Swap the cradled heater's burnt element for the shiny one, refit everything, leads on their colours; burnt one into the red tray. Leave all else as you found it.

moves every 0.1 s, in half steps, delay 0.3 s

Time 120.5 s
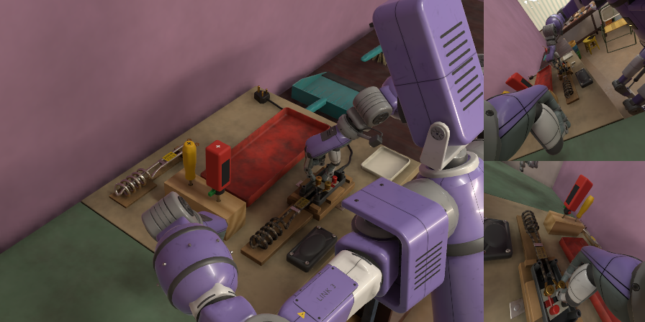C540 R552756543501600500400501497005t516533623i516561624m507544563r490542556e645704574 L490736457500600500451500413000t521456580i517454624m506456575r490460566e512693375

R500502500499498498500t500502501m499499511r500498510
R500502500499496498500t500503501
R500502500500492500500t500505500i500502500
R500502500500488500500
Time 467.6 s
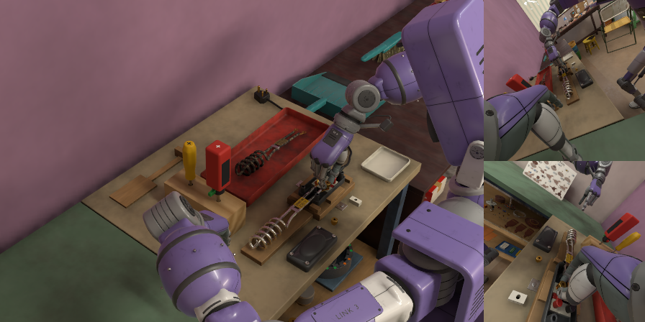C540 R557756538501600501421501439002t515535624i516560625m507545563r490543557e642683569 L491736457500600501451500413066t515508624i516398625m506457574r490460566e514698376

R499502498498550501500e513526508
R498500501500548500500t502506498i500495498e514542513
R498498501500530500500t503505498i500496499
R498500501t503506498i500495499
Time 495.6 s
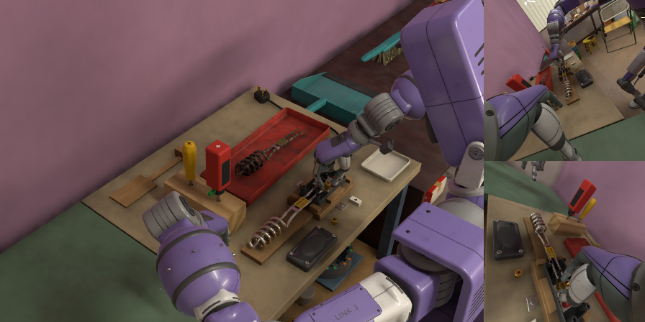C540 R557756538500600500400500498006t513533623i517563625m506544564r490542556e648691570 L491736457500600501451500413066t515508624i516398625m506457574r490460566e514698376

R501500502500426500500t503493502
R500500500500420500500t502495501
R500500500498414501500t500499500
R498500501498408501500t498501499
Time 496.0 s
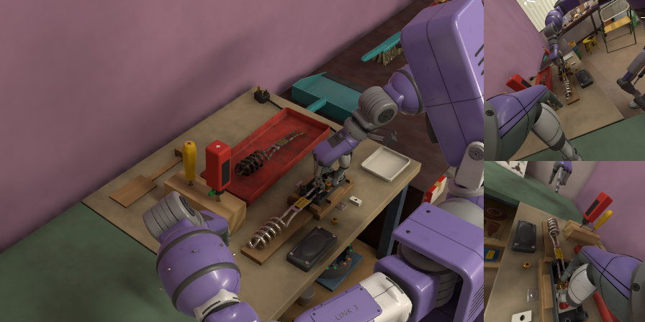C540 R557756537501600501406501465008t514530624i517562625m506544564r490542556e648691570 L491736457500600501451500413066t515508624i516398625m506457574r490460566e514698376

R498500504499412503500t495502499
R497500502499442503500t493501499
Rt494499500
Rt498499500i499501500m500500504r500499504
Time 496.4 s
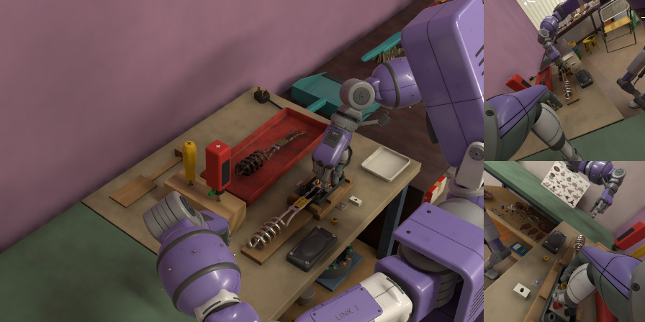C540 R558756537501600500445501417009t520529625i517563625m506544564r490542556e640697570 L491736457500600501451500413066t515508624i516398625m506457574r490460566e514698376

R501500502502500499500t501499501m500500506r500499505
Rm500499504r500498506
Rt502502500i499498500m500500507r500499507
R498500501t501506500i499496500
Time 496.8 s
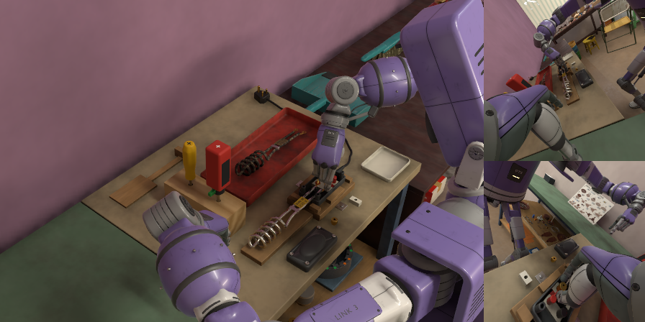C540 R557756537500600500467500405009t513530624i517563625m506544564r490542557e634699570 L491736457500600501451500413066t515508624i516398625m506457574r490460566e514698376

R499498503500502500500i500495500
R499498503t500505500i500495500
R498500501500504500500i501495499
R498500501500506500500t501511496i502486495m500500498r500500498
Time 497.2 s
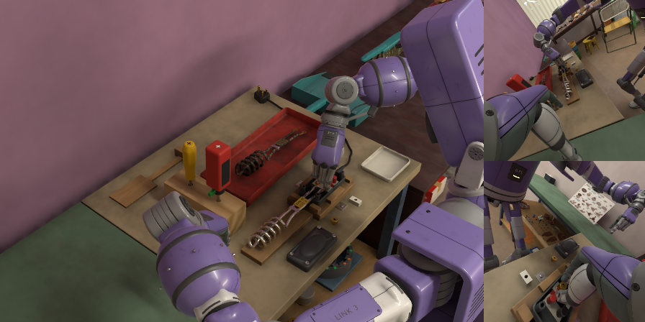C540 R557756538500600501467501405007t515531624i515562626m506543573r490540565e634699570 L491736457500600501451500413066t515508624i516398625m506457574r490460566e514698376

R501500502500510500500t502520492i504479491m500500497r500500497
R501500502500518500500t502523490i504477489
R500500500500528500500t502523491i504476490m500500497r500500497
R500500500500542500500m500500497r500500497e530486501
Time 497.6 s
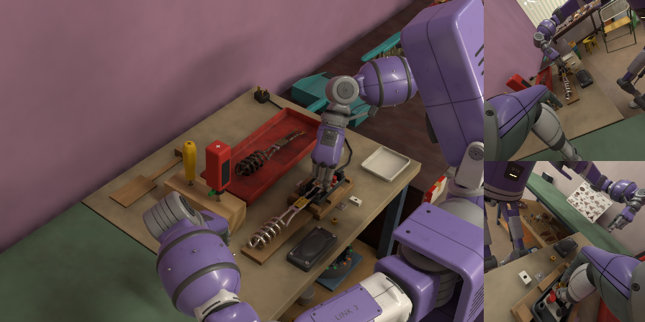C540 R557756538500600500465500406003t515534625i516560626m506544574r490540566e634699570 L491736457500600501451500413066t515508624i516398625m506457574r490460566e514698376

R501498502500552500500t508521492i496478490m500500497
R501498502500554500500t512521492m500500497r500500497
R498500501500554500500
R499500503502556499500t513522491m500500497r500501497
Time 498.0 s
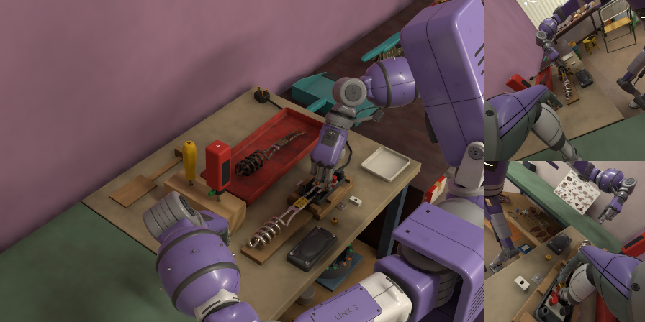C540 R557756538500600500446500416000t509537623i523557625m506544570r490540562e639698570 L491736457500600501451500413066t515508624i516398625m506457574r490460566e514698376

R501500502502556499500
R501500502501556502500m500500497r500501498e518476497
R502500499501556502500
R502500499500556500500
